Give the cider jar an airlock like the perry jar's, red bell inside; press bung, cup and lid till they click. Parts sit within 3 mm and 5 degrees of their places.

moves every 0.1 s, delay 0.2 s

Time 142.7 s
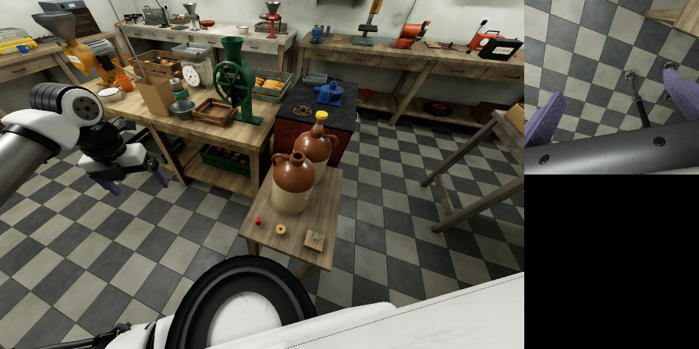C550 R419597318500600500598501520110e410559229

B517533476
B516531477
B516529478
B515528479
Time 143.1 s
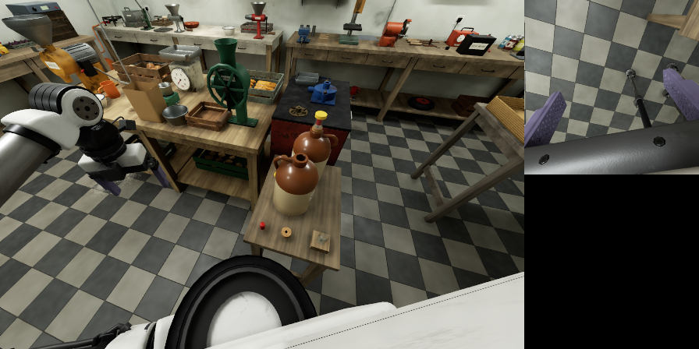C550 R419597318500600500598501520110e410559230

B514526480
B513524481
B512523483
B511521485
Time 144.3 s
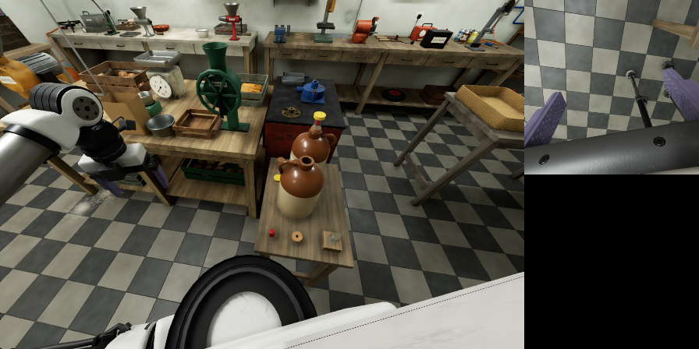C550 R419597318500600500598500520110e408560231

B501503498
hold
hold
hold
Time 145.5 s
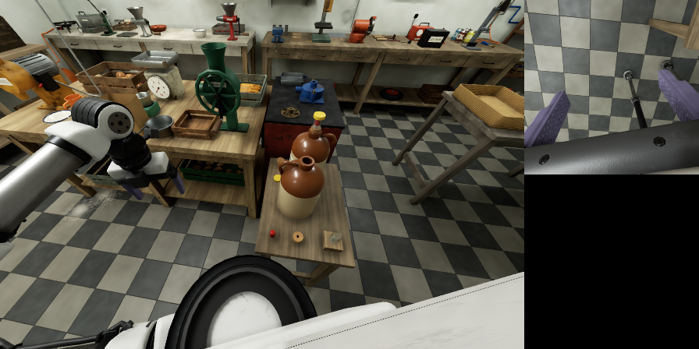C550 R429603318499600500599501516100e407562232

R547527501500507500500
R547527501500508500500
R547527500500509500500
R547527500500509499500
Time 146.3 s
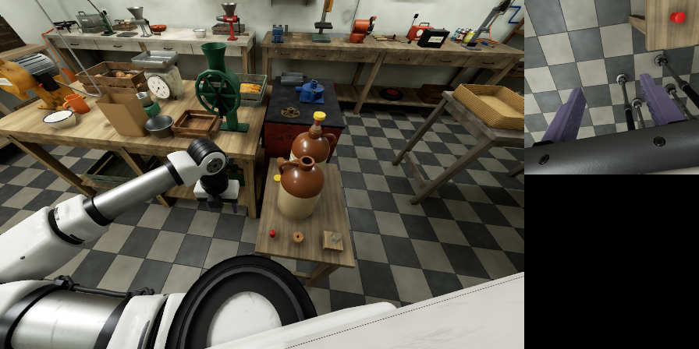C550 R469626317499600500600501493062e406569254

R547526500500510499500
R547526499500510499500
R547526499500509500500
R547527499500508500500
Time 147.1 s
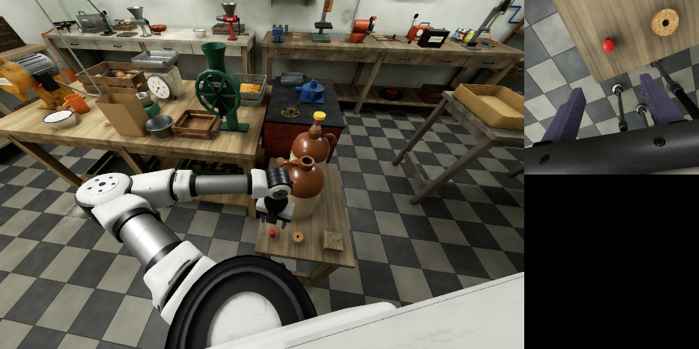C550 R509649316500600500594500467062e422579299

R541533498500507499500
R535535498500506499500
R529536499500505499500
R518530500
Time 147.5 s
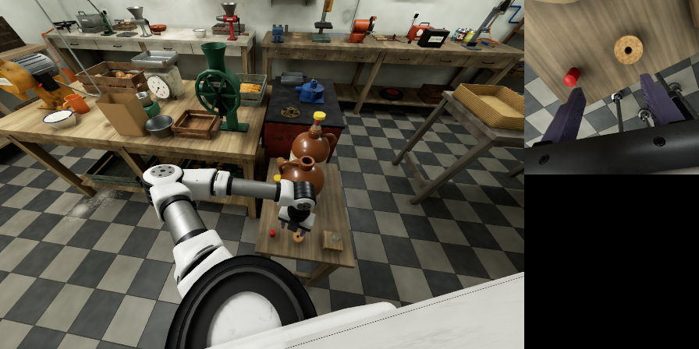C550 R528662315500600500590500457062e439590316

R508521500500502500500e509516502
R502511500e503510499
Re501502500
hold
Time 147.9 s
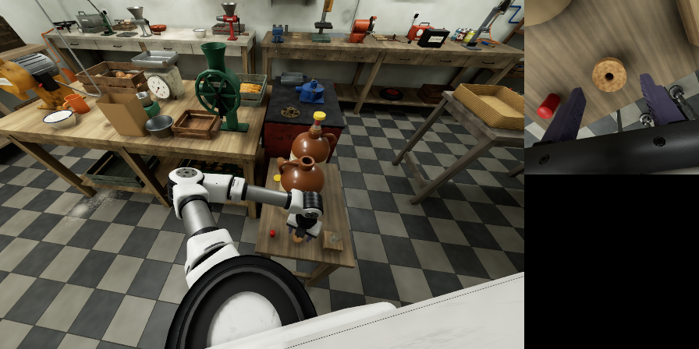C550 R536676315500600499588500452062e448598320

hold
R500504501
R500509503
R501512503
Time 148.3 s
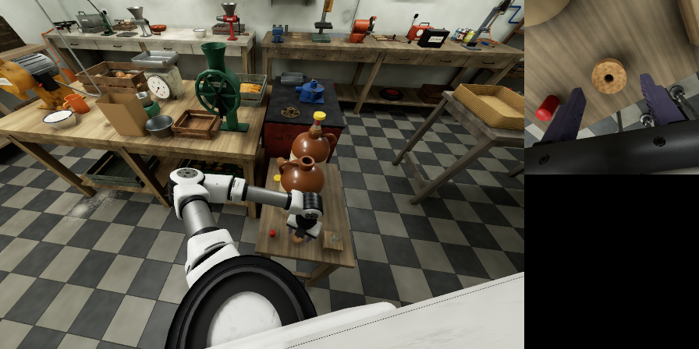C550 R536676315500600500588500452062e448598320

R501513502
R500511501
R500508500
R500505500
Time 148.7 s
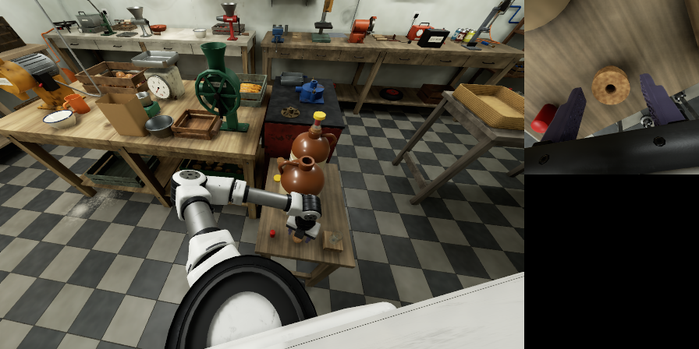C550 R536681316500600500588500452062e449600320

R500502500
hold
hold
R500500500501500500474
hold
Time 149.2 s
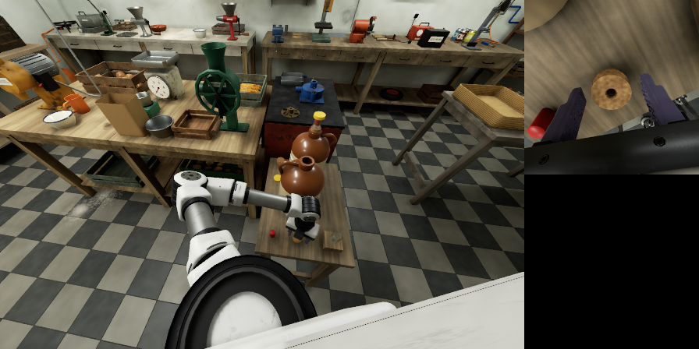C550 R536683316500600500588500452062e449601320

hold
hold
hold
hold
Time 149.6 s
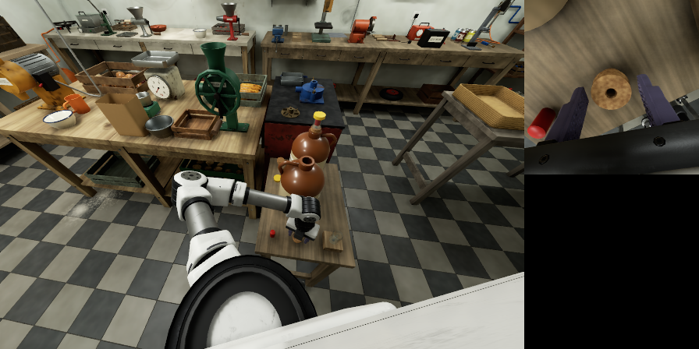C550 R536683316500600501588500452056e449601320

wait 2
R500496500
R500488500
R500476500e496492500
R500464500
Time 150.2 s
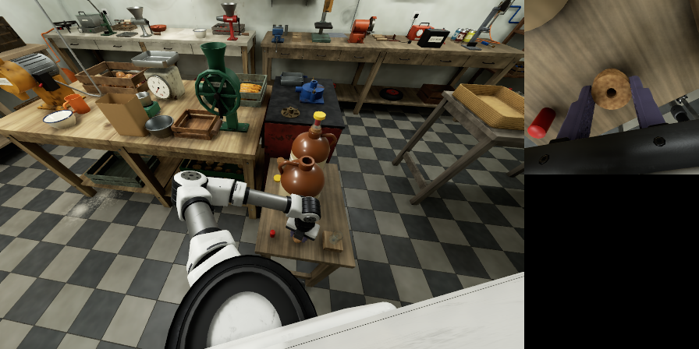C550 R536682316500600501588500452040e449601320

R500455502
R500450503
R500448505e495476502
R500447506
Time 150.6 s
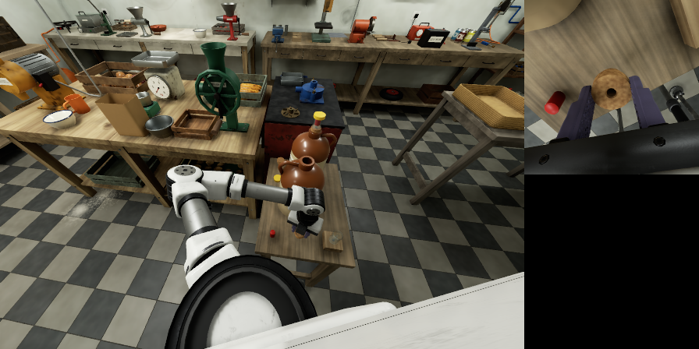C550 R537668316500600501588500452040e448594321

R500448508
R500448510
R501448513
R501449514
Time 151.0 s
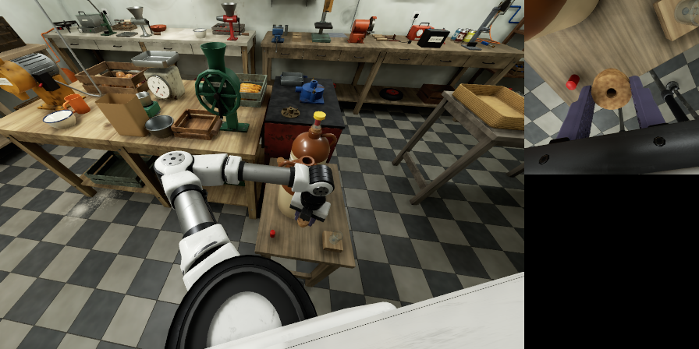C550 R537649319500600501588500452040e447583322

R501450516
R501450519
R501451523
R502454526
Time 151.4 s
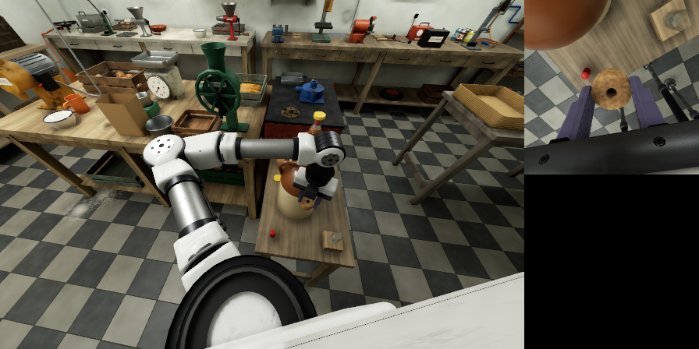C550 R537624325500600501588500452040e447572322

R503459531e508469499
R503464537e510469499
R503474542500500500500e513482503
R503489544e512496506
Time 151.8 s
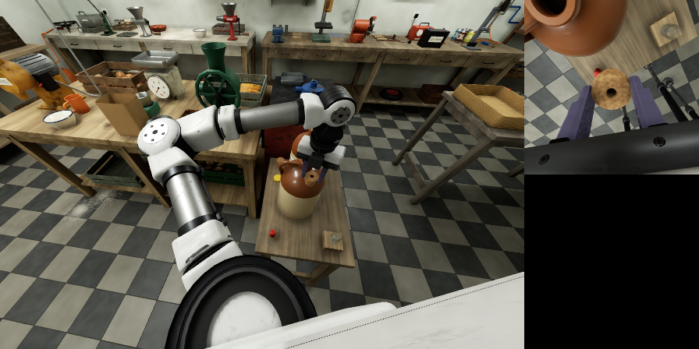C550 R538607334500600500588500452040e450560322

R502500539
R502505529
R501505517
R501504507
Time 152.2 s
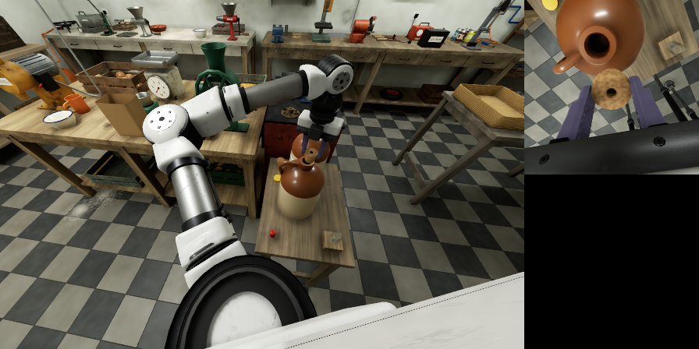C550 R539598353500600500588500452040e455556324

hold
hold
hold
R501505504500500499500
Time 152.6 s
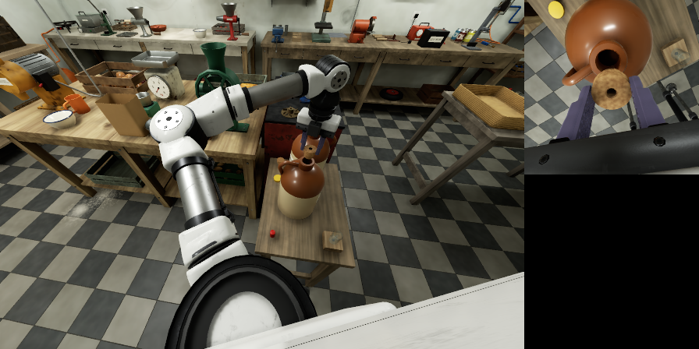C550 R539600358500600500588500452040e457557325

R502510508
R502514508
R502516505
R501514502
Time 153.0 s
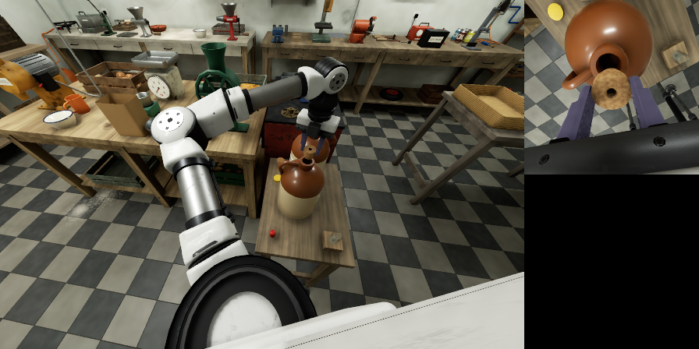C550 R540602359500600500588500452040e457558326

R500512500
R499511500
R500511500
R500511500
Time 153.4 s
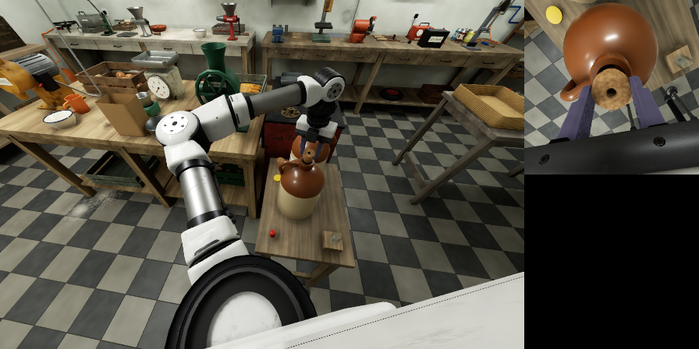C550 R540608361500600500588500452040e457561326

R500510500
hold
R500502500
R500500500
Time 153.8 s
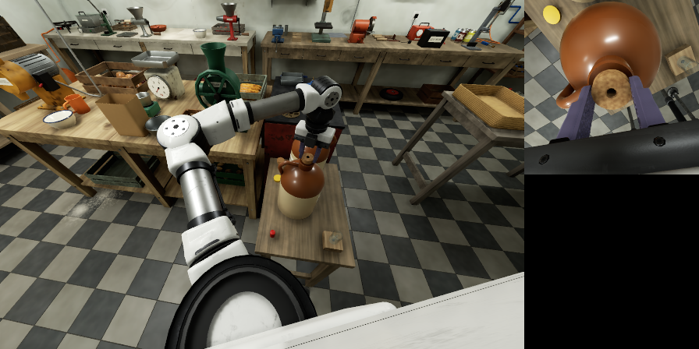C550 R540612360500600500588500452040e457564327

hold
R500500500500500500513
hold
hold
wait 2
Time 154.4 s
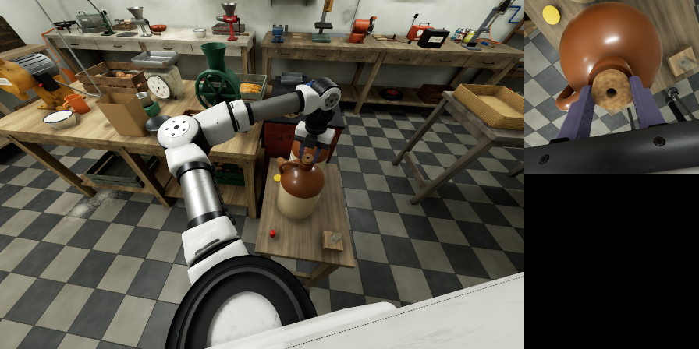C550 R540613361500600500588500452040e457564327

hold
R500499500
R500494500
R500489500
R500490500
R500493500
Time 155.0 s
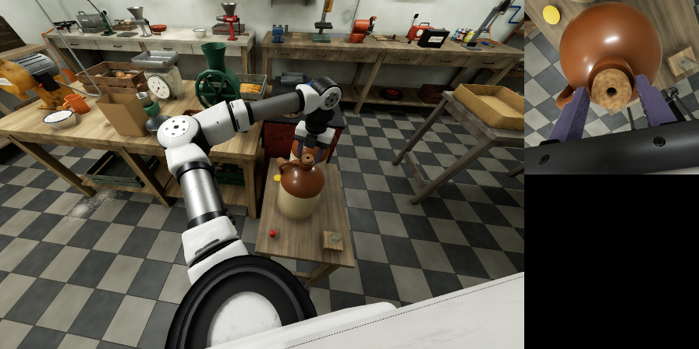C550 R540612360500600500588500452053e457563327

hold
hold
R500500500500500500473
hold
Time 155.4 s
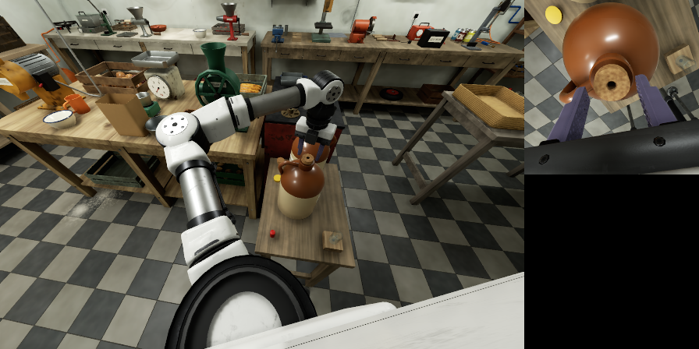C550 R540609361500600500588500452053e457562326

hold
hold
hold
hold
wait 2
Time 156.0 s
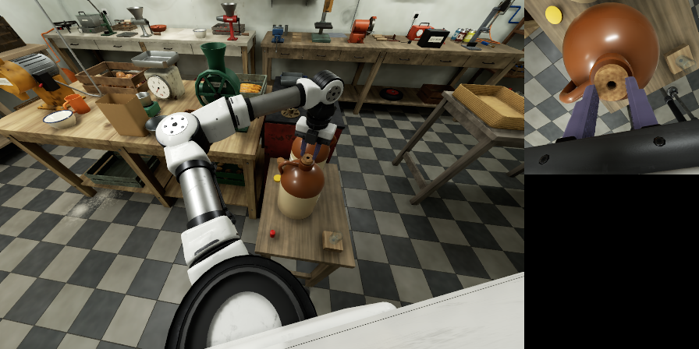C550 R540609361500600500588500452026e457562326

hold
R500503500
R500506500
R500508500
R500509500
R500510500
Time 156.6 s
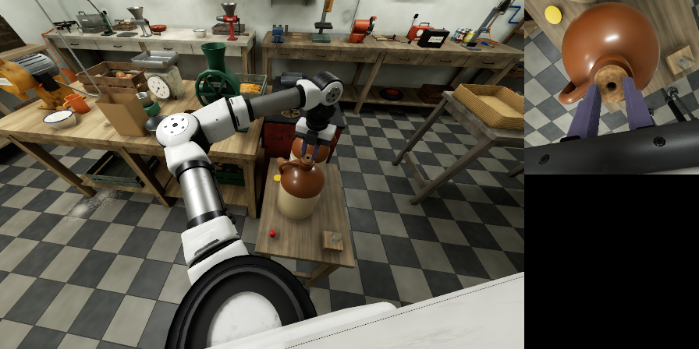C550 R540610361500600500588500452026e457562327

R500514500
R500516500
R500518500
hold
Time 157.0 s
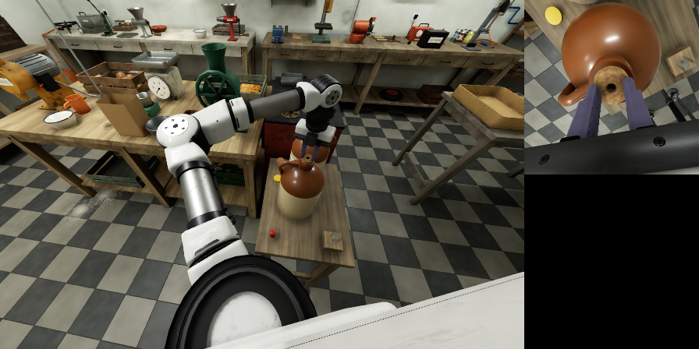C550 R540611361501600501588500452026e457563327

R500518500
hold
hold
R500510500
R500502499499500500532
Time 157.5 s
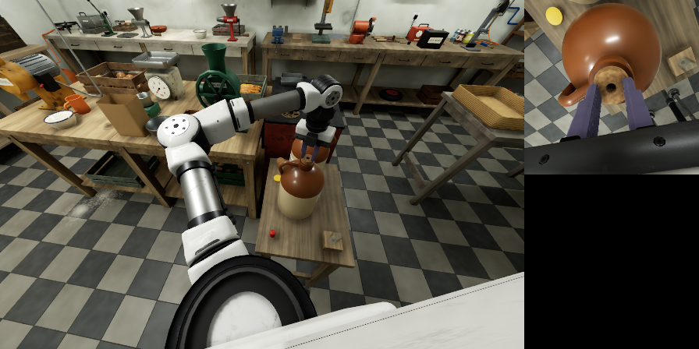C550 R540611361500600502588501452026e457563327

R502489497
R505476492
R511474480
R517485469
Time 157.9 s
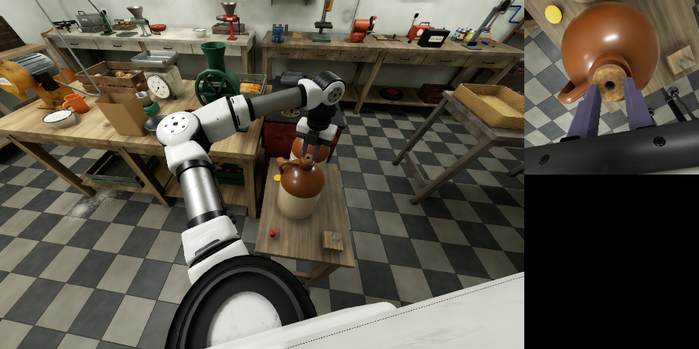C550 R541608360500600501588500452026e458561326

R523502463
R525516461
R524527463499500500500
R522534466
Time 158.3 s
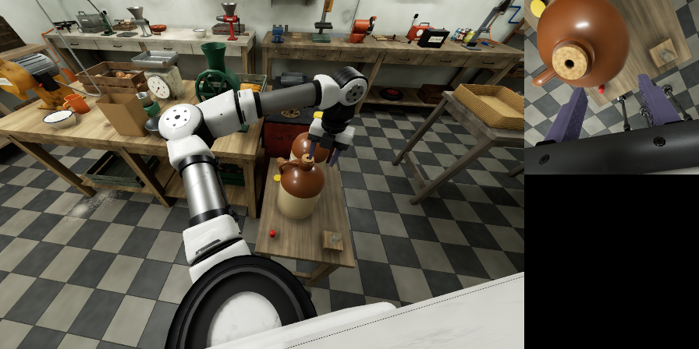C550 R547603349500600501588500452058e460557327

R520538469
R519540471
R518542473
R517543474
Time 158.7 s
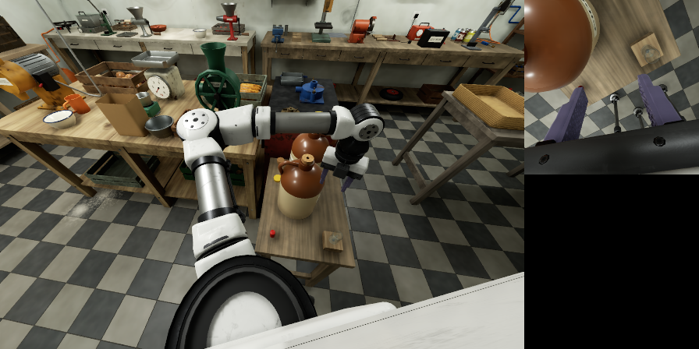C550 R557616334500600500588500452058e467562330

R517543475
R517544475
R516545477
R515545478e523526506
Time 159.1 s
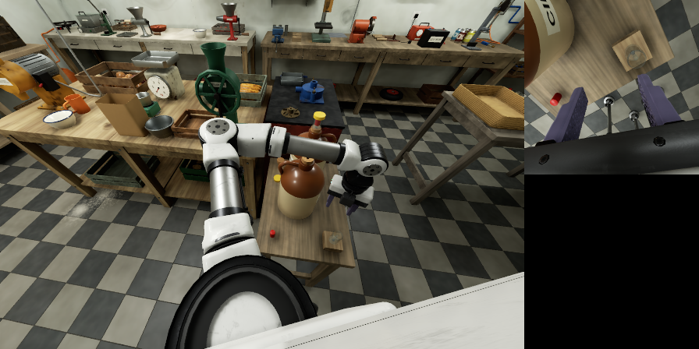C550 R565637321500600500588500452058e475569334

R513544481
R510542486
R506533492
R503522496
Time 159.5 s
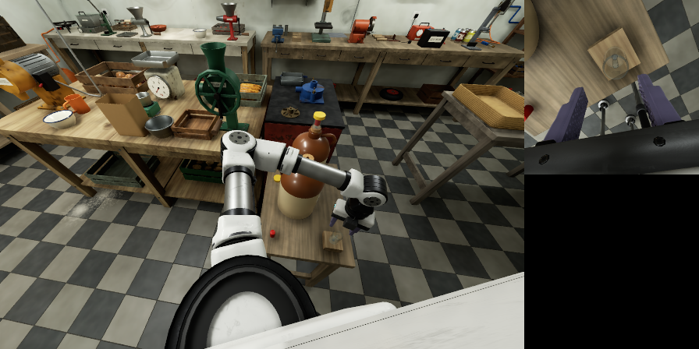C550 R571656312500600500588500452058e484580336

R501511499
hold
hold
hold
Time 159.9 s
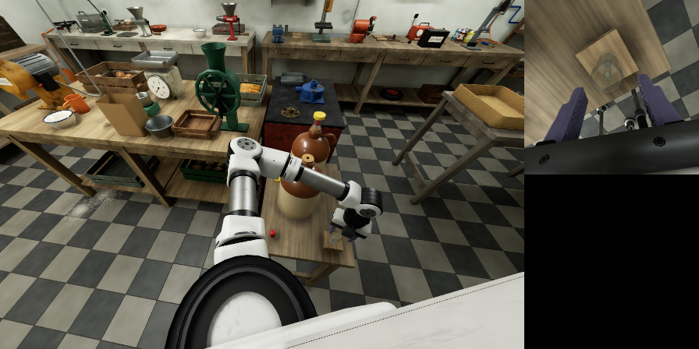C550 R572664311500600500588500452058e487585336

R500504504
R500508506
R500512505
R500513503
R500513501
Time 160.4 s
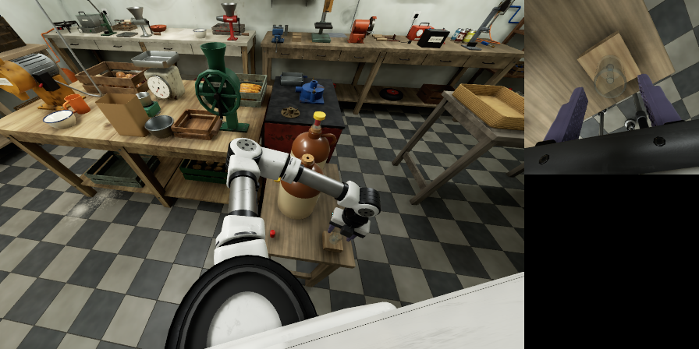C550 R572666312500600500588500452058e487586336

R500510500
hold
hold
R500500500
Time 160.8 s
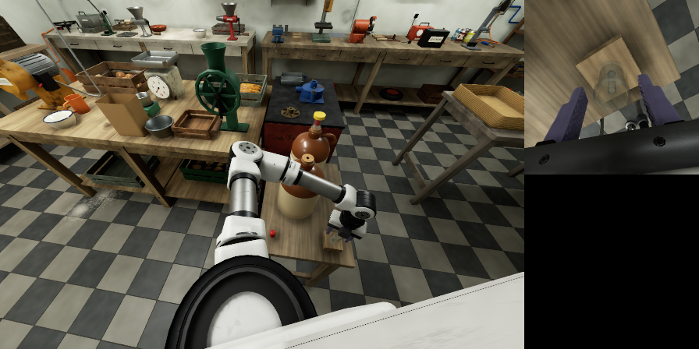C550 R572671313500600500588500452058e488588335

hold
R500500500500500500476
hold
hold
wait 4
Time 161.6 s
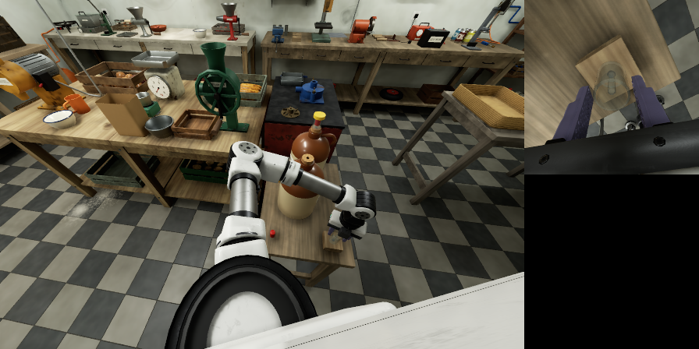C550 R572671313500600500588500452045e488588336

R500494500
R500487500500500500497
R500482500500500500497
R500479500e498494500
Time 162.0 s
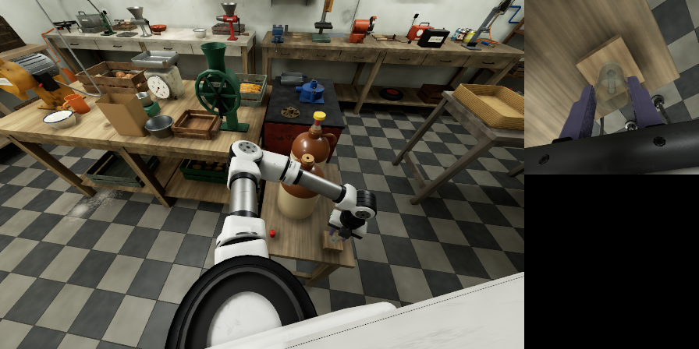C550 R572669313500600500588500452036e488588335

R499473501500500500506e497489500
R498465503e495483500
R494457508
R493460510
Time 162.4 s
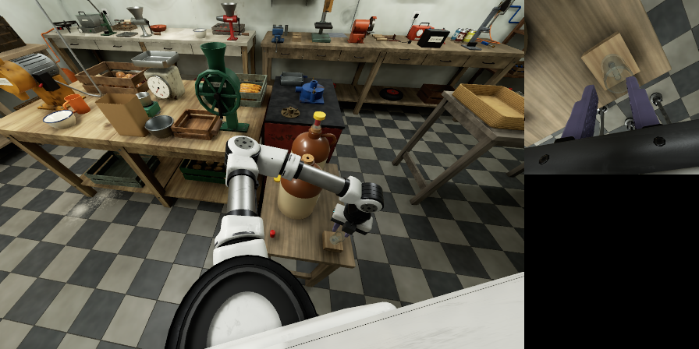C550 R572661313501600500588500452033e486584336

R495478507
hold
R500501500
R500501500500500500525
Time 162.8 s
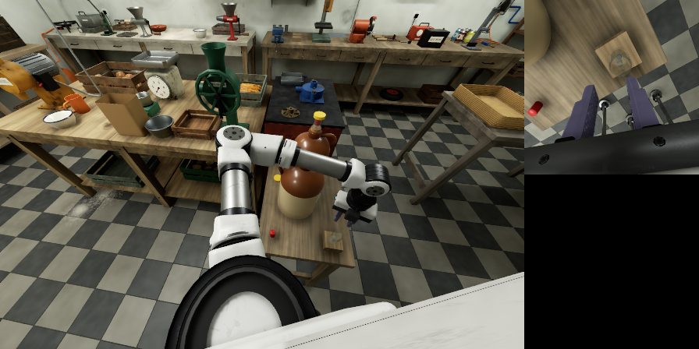C550 R570646316501600500588500452033e482576335

R502507498
R504516495
R505525493
R505531493
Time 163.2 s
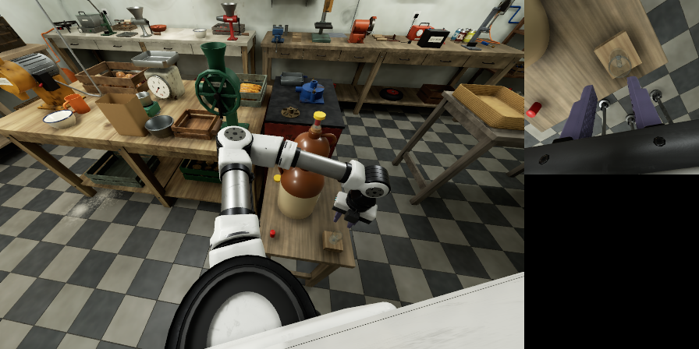C550 R570647316501600500588500452036e482576336

R504533495
R502532497
R501528499
R501524499
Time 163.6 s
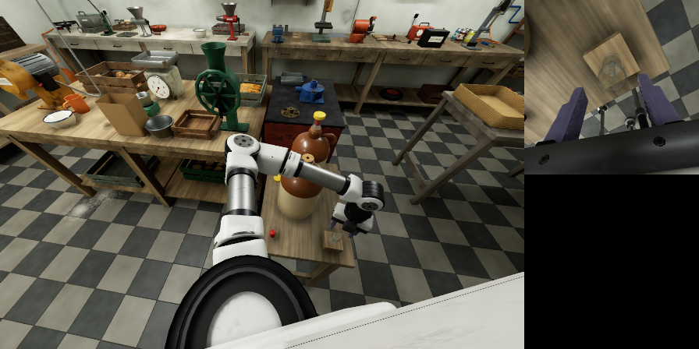C550 R572659313501600500588500452058e486582336

R500518500
R500512500500500501500
R500505500
hold
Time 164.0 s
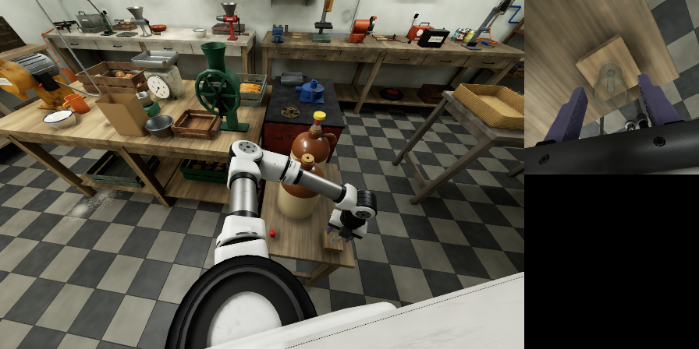C550 R572670313500600500588500452058e488588336

R500500500
hold
R500500500499500500476
hold
hold
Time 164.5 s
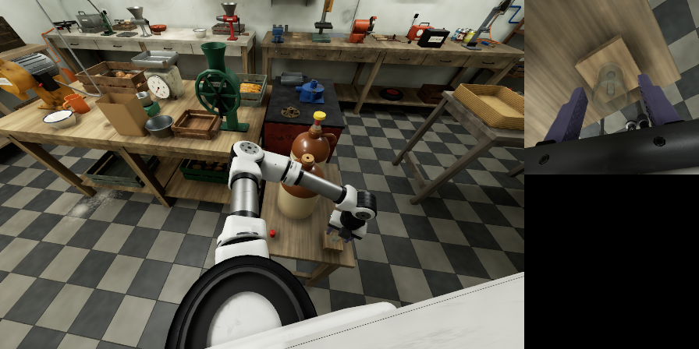C550 R572671313500600500588500452058e488588336

hold
hold
hold
R500499500
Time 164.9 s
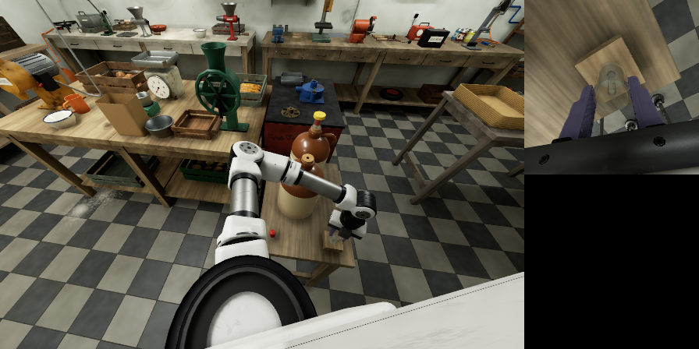C550 R572671313500600500588500452037e488588336

R500493500501500500496
R500486500
R500482500
R500479500e497494500
R499472501e495490500
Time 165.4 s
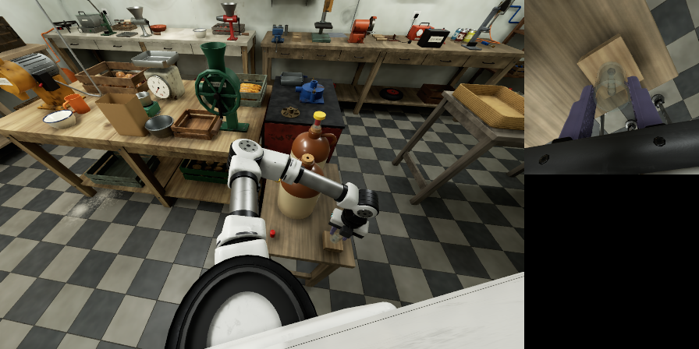C550 R572667313500600501588500452036e488587336

R497464503e493483500
R494457508e488476500
R490453514
R488451518
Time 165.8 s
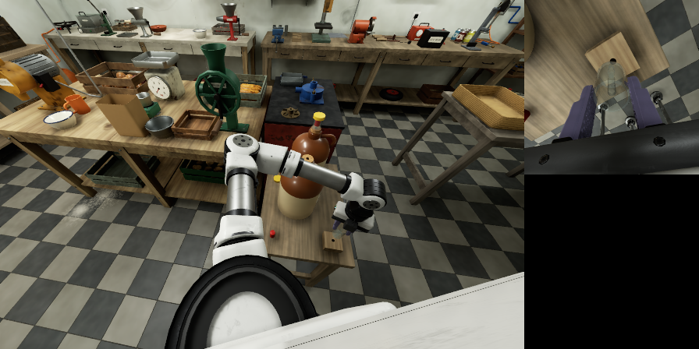C550 R572657313500600501588500452036e486582336

R486451520
R486452521
R485453522
R485454523
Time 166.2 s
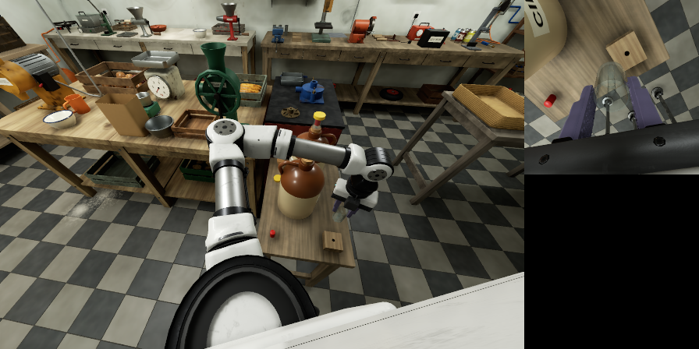C550 R567636320500600500588500452036e478570334

R484455523
R484455524
R483455525500500500500
R482456526
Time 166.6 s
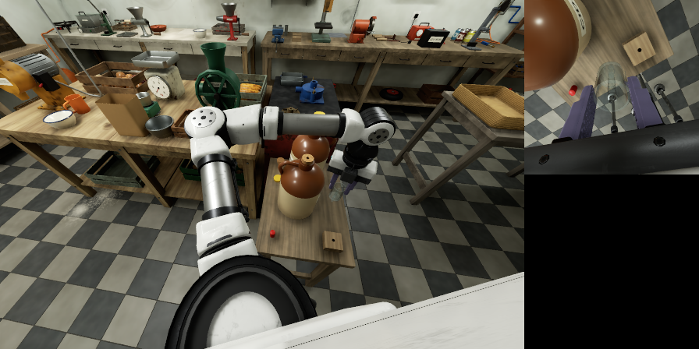C550 R560614331500600500588500452036e470561331

R481458528
R480462531
R478467534500500500500
R477478536
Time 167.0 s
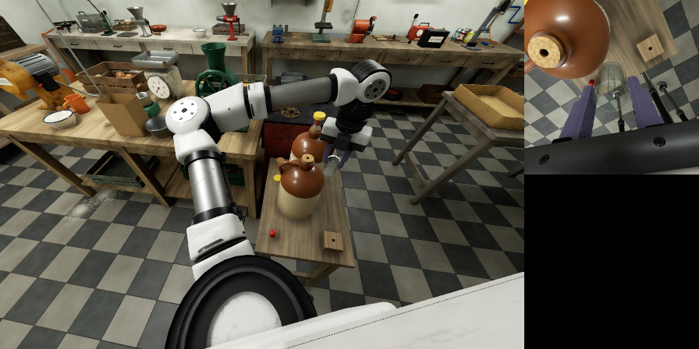C550 R552595343500600500588500452036e465554328

R477489535
R481499528
R488503518
R494503509
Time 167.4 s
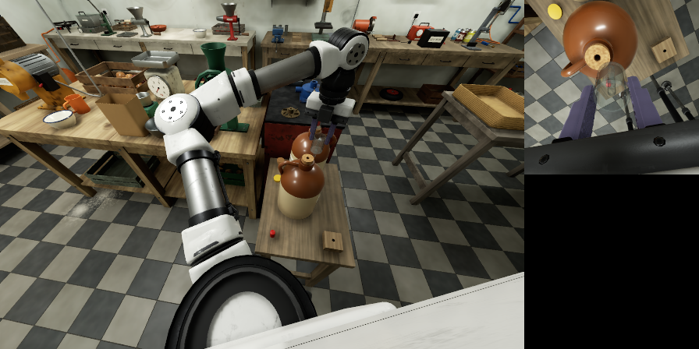C550 R544587356500600499588500452036e462552326

hold
R500500500
hold
R501501500
R501505500
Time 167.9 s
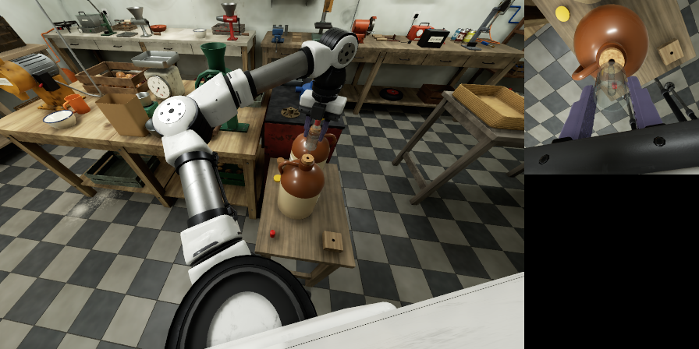C550 R540588361500600500588500452036e460553326

R501510500
R500511500
R500510500
R500508500
